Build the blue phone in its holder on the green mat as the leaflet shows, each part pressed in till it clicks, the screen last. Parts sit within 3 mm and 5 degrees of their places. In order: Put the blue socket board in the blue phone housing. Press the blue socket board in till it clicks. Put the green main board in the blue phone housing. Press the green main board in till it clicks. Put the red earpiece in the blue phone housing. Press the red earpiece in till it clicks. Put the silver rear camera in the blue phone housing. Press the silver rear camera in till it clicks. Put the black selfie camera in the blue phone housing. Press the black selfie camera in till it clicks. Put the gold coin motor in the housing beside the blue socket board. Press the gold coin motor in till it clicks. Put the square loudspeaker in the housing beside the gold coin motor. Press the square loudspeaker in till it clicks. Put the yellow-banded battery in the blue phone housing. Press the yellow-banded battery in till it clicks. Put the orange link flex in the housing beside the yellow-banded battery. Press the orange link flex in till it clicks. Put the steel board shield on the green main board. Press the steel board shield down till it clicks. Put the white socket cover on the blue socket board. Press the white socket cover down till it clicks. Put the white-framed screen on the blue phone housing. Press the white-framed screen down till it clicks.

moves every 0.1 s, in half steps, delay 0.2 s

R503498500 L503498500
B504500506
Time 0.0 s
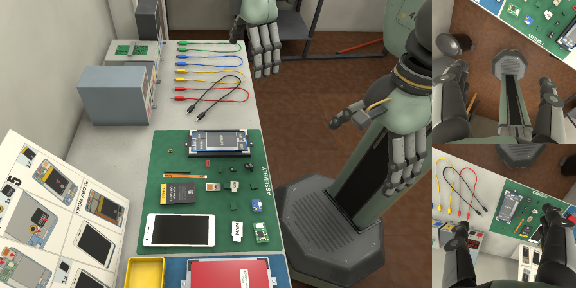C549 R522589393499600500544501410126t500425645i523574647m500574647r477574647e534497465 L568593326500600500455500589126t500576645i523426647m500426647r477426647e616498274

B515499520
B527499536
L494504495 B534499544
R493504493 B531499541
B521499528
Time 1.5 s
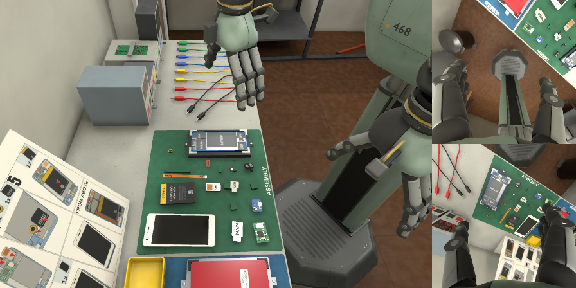C549 R510589369500600501556501417126t500425645i523574647m500574647r477574647e512497443 L565594309500600500443500582126t500576645i523426647m500426647r477426647e620499265

Ri500501499r500501499
Ri500508497r500508497
Ri500517492r500517492
Ri500524486r500524486
Ri500519487r500519487
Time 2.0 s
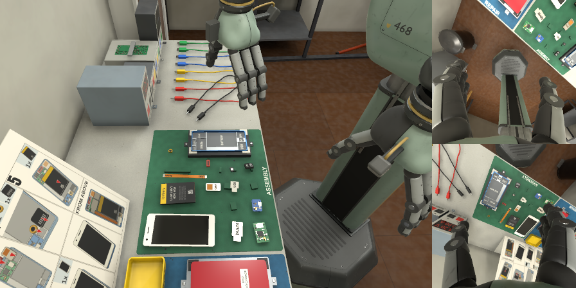C549 R510589370499600500556501417126t500425645i523578645m500574647r477578645e512497443 L565593310500600500443500582126t500576645i523426647m500426647r477426647e620498265

Ri500514489r500514489
hold
hold
hold
R504504498500498500500t500503500m500498500 L514500491
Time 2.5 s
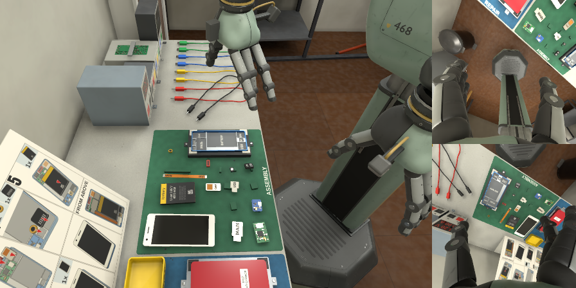C549 R510589370499600500556501417126t500424645i523601630m500574647r477601630e512497443 L565593310500600500443500582126t500576645i523426647m500426647r477426647e620498265

R505508494499496499500t500506500m500494500 L528498479
R509514487499492499500t500509500m500491500 L547498462
R512522484500488500500t500511500m500489500 L563498447
R515526481501486501500t500510500m500489500 L573498439
R513526480500484500500t500508500m500489500 L569500441e590510480
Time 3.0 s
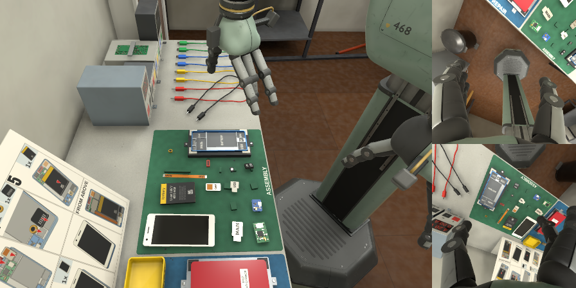C549 R511592368500600500560500420117t500431645i523602629m500566647r477602629e512498442 L572593304500600500443500582126t500576645i523426647m500426647r477426647e627500262

R512526481500484500500t500506499m500489499 L552500456e569496496
R509528484499486501500t500506499m500489499 L533498476e542498498
R509528484499486501500t500506499m500489499 L517498491e517502499
R511528483500486500500t500507500m500489496 L504498498
R512528481499486499500t500508500m500489491
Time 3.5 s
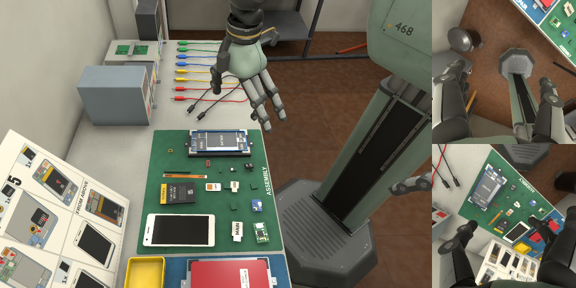C549 R514600363500600500571500429089t500442645i523602629m500550646r477602629e509500434 L586593292499600500443500582126t500576645i523426647m500426647r477426647e648502256

R514526483499486499500t500509500m500489487
R512526484500486500500t500510498m500490488
R512526484499484501500t500509494m500490492
R512528484499484501500t500509492m500489497
R511526483500486500500t500509489m500490499e499508466
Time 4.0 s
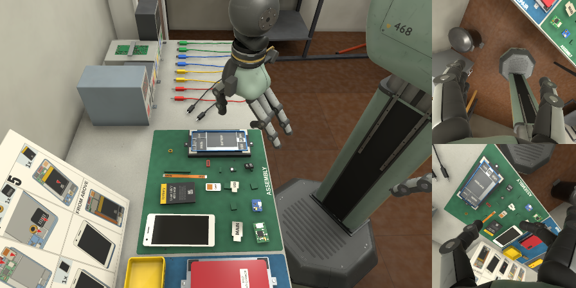C549 R517608357500600500580500440061t500453644i523602629m500532633r477602629e507503426 L586593292500600500443500582126t500576645i523426647m500426647r477426647e648502257

R511528483500486500500t500510488m500495500e500508465
R511526483500486500500t500510491m500496500
R514526483500486500500t500509495
R512526481497486500500t500507499m500498500
R511528483497486500500t500506500
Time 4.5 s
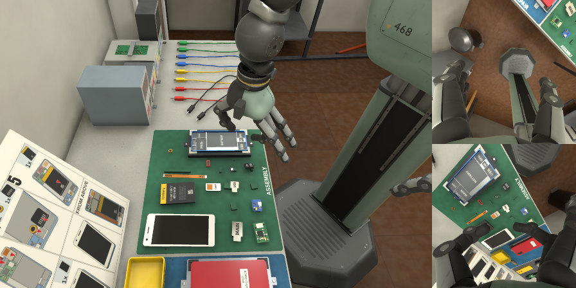C549 R520615352500600501587500452035t500468629i523602629m500522631r477602629e507506417 L586593292500600500443500582126t500576645i523426647m500426647r477426647e648503257

R512528484500486500500t500507501
R511526483500484500500t500505499i500499501m500493497r500499501
R511526483500484500500t500501500i500501500m500499500r500501500
R511528483500486500500t500502500
R512528484500486500500m500503501
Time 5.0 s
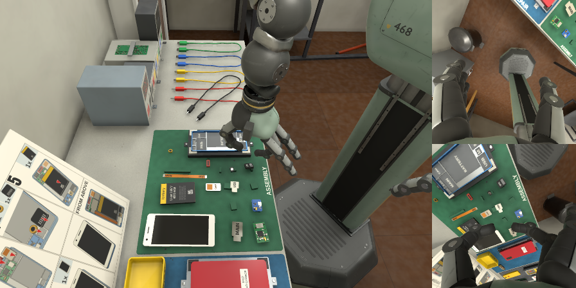C549 R523623346500600500594500465023t500477629i523602630m500518630r477602630e506510409 L586593292500600500443500582126t500576645i523426647m500426647r477426647e648502257

R511526483499486501500
R512528484497486500500
R511528483499486499500e505514469
R511528483500486500500
R511526483499486501500
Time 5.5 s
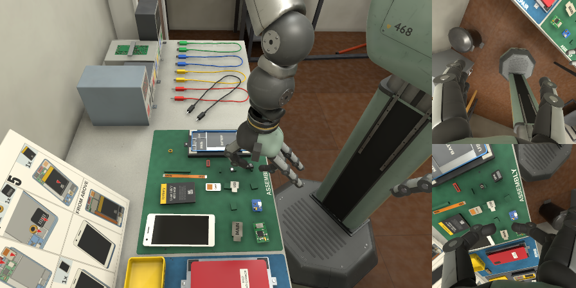C549 R526631341500600500597500477024t500478629i523603629m500520631r477603629e506515401 L586593292500600500443500582126t500576645i523426647m500426647r477426647e648502257

R511528483500484500500
R512526484500484500500
R511526483500486500500
R512526484500486500500
R509524484499488501500
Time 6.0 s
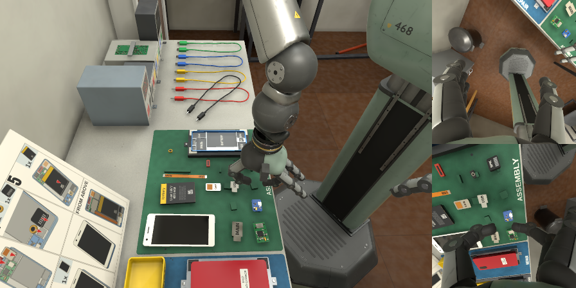C549 R528639336500600500600500492024t500478629i523603629m500520631r477603629e508519393 L586593292500600500443500582126t500576645i523426647m500426647r477426647e648502256

R507520490497490500500
R505512494499494499500
R504504498500496500500
hold
R500498503
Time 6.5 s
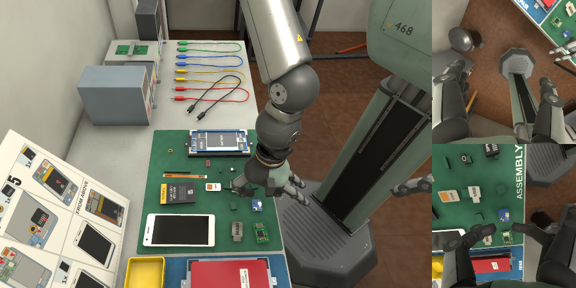C549 R530644332500600500600500501024t500478629i523603629m500520631r477603629e510524387 L586593292500600500443500582126t500576645i523426647m500426647r477426647e648502256

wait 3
L502498504
R502498504 L500496506
hold
hold
R500498503
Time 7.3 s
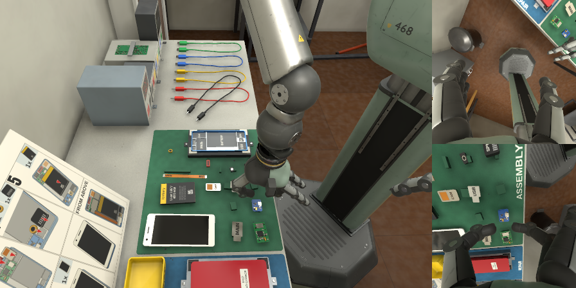C549 R530644332500600500600500501024t500478629i523603629m500520631r477603629e510524387 L586593292500600500443500582126t500576645i523426647m500426647r477426647e648502257

hold
R501502501
R503508500500498500500
R504526498
R503548500e494550489
R500548503e490554496
R499528504e493532502
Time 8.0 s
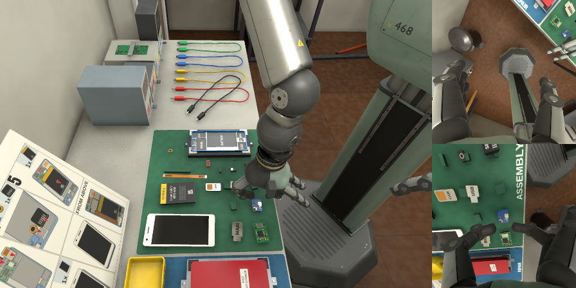C549 R531647332500600500600500502024t500478629i523603629m500520631r477603629e510526386 L586593292500600500443500582126t500576645i523426647m500426647r477426647e648502257

R500510503 L502498504
hold
hold
hold
hold
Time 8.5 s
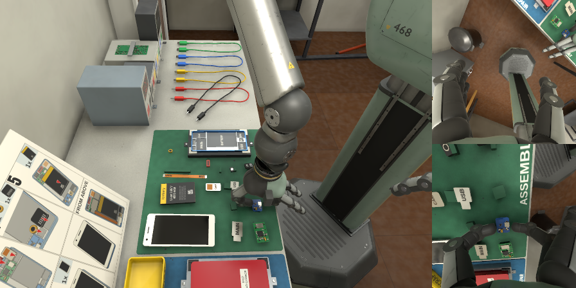C549 R531654332500600500600500502024t500478629i523603629m500520631r477603629e509533385 L586593292500600500443500582126t500576645i523426647m500426647r477426647e648502257

Rt500504500m500497500
Rt500506500m500495500
R500498503
Rm500495500
Rt500499500m500499500
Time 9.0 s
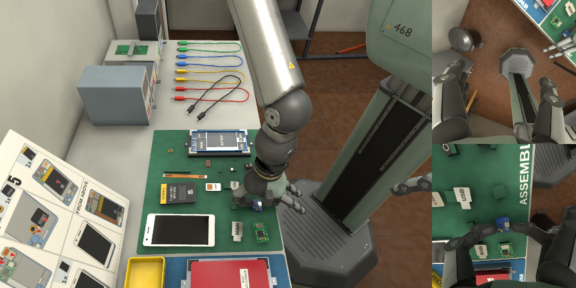C549 R531654332500600500600500502020t500480629i523603629m500518631r477603629e509533385 L586593292500600500443500582126t500576645i523426647m500426647r477426647e648502257

Rt500499499i500497502m500497499r500497502
Ri500496503r500496503
Rt500501499i500495504m500497499r500495504
Ri500496503r500496503
Ri500497503r500497503
Ri500497502r500497502
R500490503
R500476503i500498501r500498501
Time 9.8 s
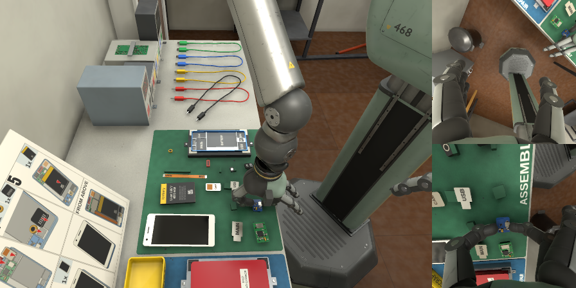C549 R531654332500600500600500502016t500481629i523597633m500515631r477597633e509533385 L586593292500600500443500582126t500576645i523426647m500426647r477426647e648502257

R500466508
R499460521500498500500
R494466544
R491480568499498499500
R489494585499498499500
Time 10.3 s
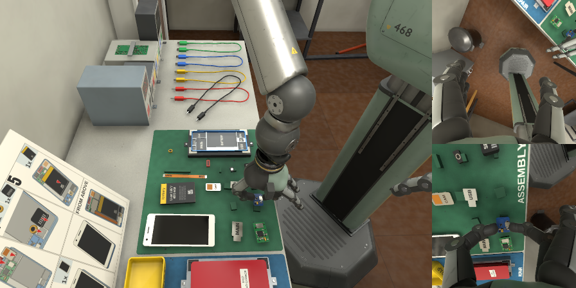C549 R531648333500600500600500502016t500481629i523595635m500515631r477595635e508529388 L586593292500600500443500582126t500576645i523426647m500426647r477426647e648502257

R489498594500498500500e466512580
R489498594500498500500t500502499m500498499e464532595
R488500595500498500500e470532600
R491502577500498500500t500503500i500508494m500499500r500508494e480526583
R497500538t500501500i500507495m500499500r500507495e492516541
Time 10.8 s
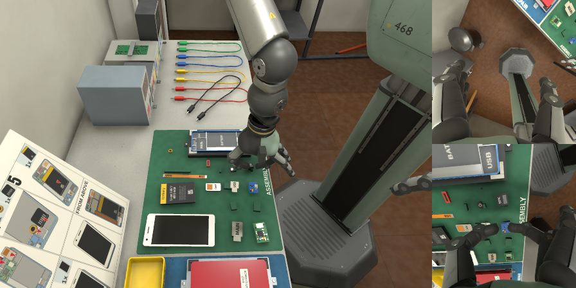C549 R527646355500600500600500504013t500482629i523595635m500513630r477595635e500529409 L586593292500600500443500582126t500576645i523426647m500426647r477426647e648502257

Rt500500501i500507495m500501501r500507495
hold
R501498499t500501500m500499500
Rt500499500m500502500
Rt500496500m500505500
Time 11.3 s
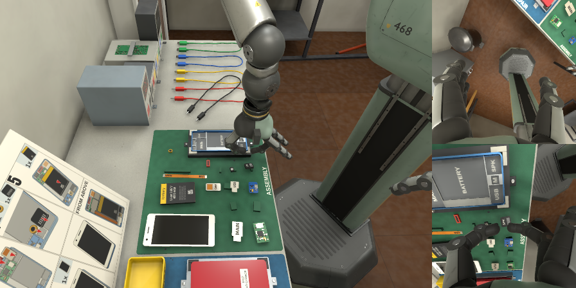C549 R526646365500600500600500505011t500484629i523603629m500513630r477603629e497532420 L586593292500600500443500582126t500576645i523426647m500426647r477426647e648502257

Rt500494500m500507500
Rt500495500
R501500501
hold
hold
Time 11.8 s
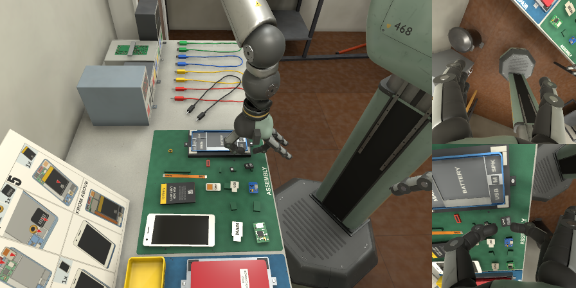C549 R526646365500600500600500505021t500480629i523602630m500518630r477602630e497532420 L586593292500600500443500582126t500576645i523426647m500426647r477426647e648502257

R501496501
R501492501
R501488501
R500488503
R500490503
R501494501
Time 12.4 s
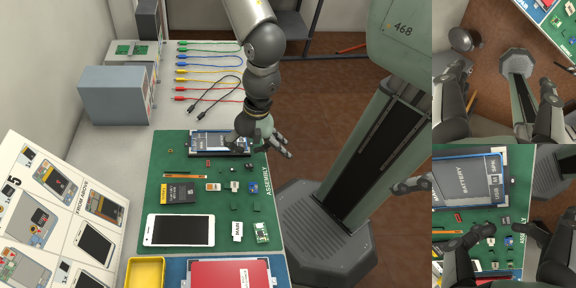C549 R526645365500600500600500505023t500479629i523602630m500520630r477602630e497532421 L586593292500600500443500582126t500576645i523426647m500426647r477426647e648502257

hold
R501498501
hold
R502502489
R507510452500504500500
R511522418501506501500
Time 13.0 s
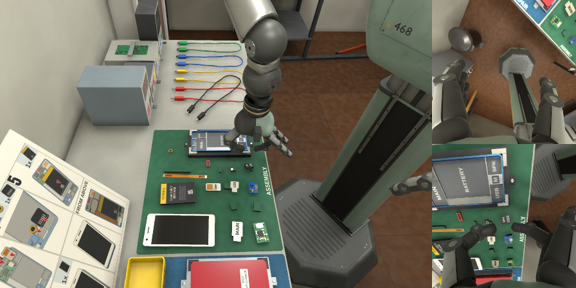C549 R526643365500600500600500505023t500479629i523602630m500520630r477602630e497531421 L586593292500600500443500582126t500576645i523426647m500426647r477426647e648502257

R515534402501506501500
R517536412500506500500
R511520453
R504504490e505500486
hold
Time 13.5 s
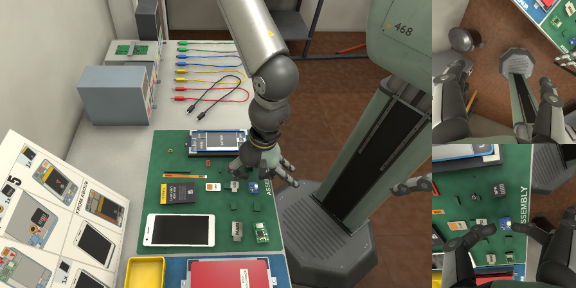C549 R529650345500600501600500501023t500479629i523602630m500520630r477602630e501537401 L586593292500600500443500582126t500576645i523426647m500426647r477426647e648502257

hold
hold
hold
R500500500
hold
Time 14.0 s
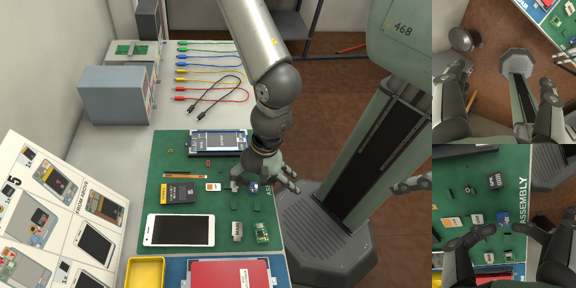C549 R530651344500600500600500500023t500479629i523602630m500520630r477602630e501537399 L586593292500600500443500582126t500576645i523426647m500426647r477426647e648502257

hold
R500508503
R502518504
R502518504
R500510503
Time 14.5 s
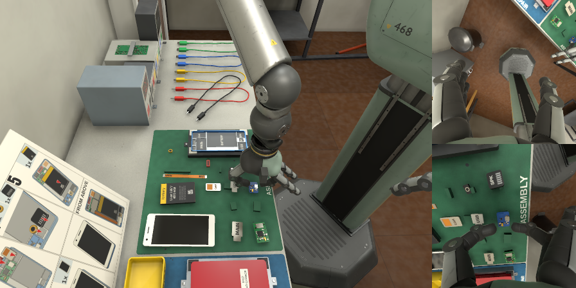C549 R529652343500600500600500500023t500479629i523602630m500520630r477602630e501538399 L586593292500600500443500582126t500576645i523426647m500426647r477426647e648502257

R501504501
hold
hold
hold
hold
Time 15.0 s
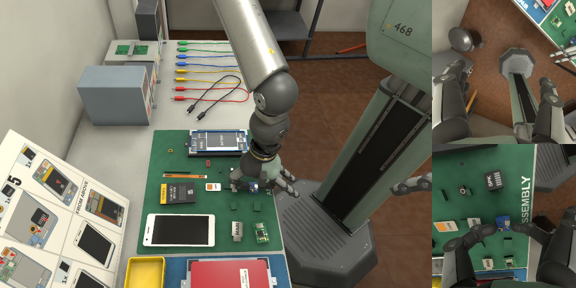C549 R530655343500600500600500500023t500479629i523602630m500520630r477602630e501540398 L586593292500600500443500582126t500576645i523426647m500426647r477426647e648502257

hold
R502498504
hold
R500498503
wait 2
Rt500503500m500498500
Rt500507500m500495500
hold
Rm500495500
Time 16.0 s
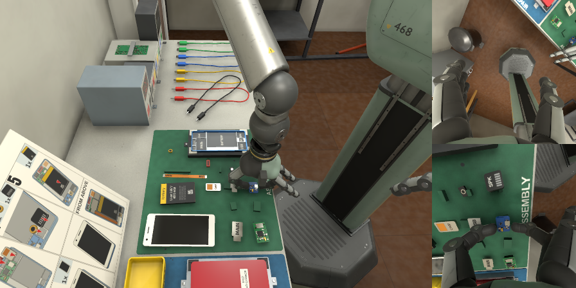C549 R529655344500600500600500500022t500479629i523602630m500519630r477602630e501540399 L586593292500600500443500582126t500576645i523426647m500426647r477426647e648502257

Rt500499499m500499499
Rt500499499i500499501m500497498r500499501
Ri500498502r500498502
Rt500501499m500497499
Ri500498502r500498502
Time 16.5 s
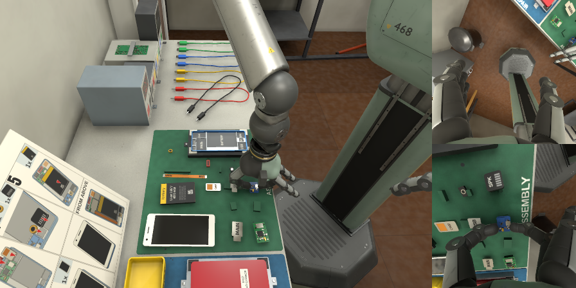C549 R529655344500600500600500500017t500482629i523601630m500516630r477601630e501540399 L586593292500600500443500582126t500576645i523426647m500426647r477426647e648502257

hold
hold
R500484503i500499501r500499501
R500468506
R498458520
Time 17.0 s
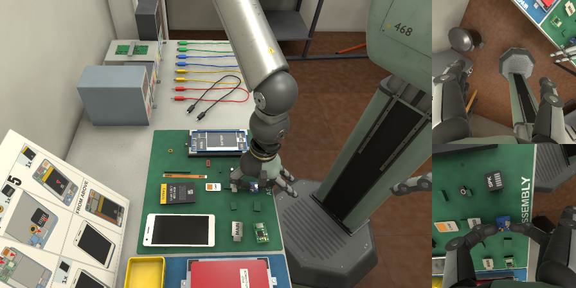C549 R530654344500600500600500500017t500482629i523599632m500516631r477599632e501540399 L586593292500600500443500582126t500576645i523426647m500426647r477426647e648502257

R494460538
R488474571500496500500
R484490597500494500500e483484583
R483498610500494500500e485486595
R484504605500494500500e487508605
